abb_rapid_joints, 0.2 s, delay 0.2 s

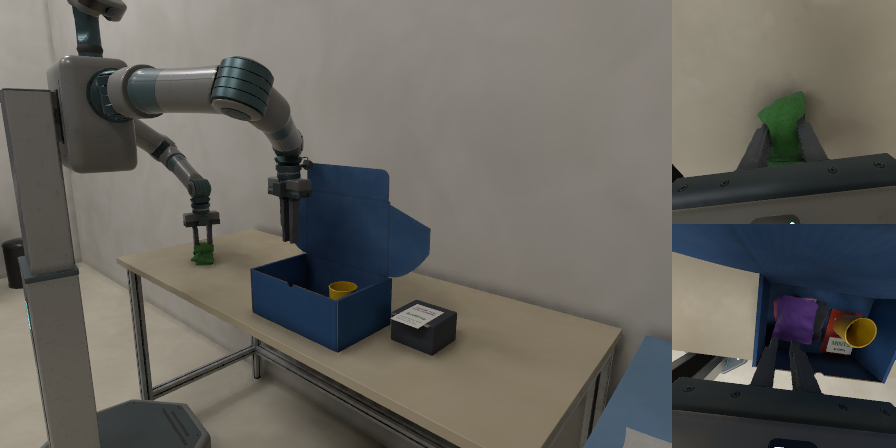R joints 96 79 -118 126 77 -71 40, 417 -441 212, 0 0 -100, 15 -99 0, 20. L joints 62 39 -110 117 51 -69 -10, 408 179 18, 0 0 -100, 99 -15 0, 35. Torso joints 876. Base. Camera -223 -1454 528, 60 76 -23, 78 -62 0
T_ROB_R: MoveAbsJ [95.7,79.4,-118.0,125.9,76.9,-71.2,40.1], vmax, fine, tool0;
T_ROB_R: g_MoveTo 19.8;
T_ROB_L: MoveAbsJ [61.6,39.5,-109.5,116.9,51.0,-69.2,-9.8], vmax, fine, tool0;
T_ROB_L: g_MoveTo 35.1;
Set_torso [876.1];
Set_base [0.0,0.0,0.0];

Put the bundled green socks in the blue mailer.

T_ROB_L: MoveAbsJ [64.0,40.3,-108.2,120.0,53.5,-71.9,-8.7], vmax, fine, tool0;
T_ROB_L: g_MoveTo 32.2;
Set_base [0.0,0.1,0.0];
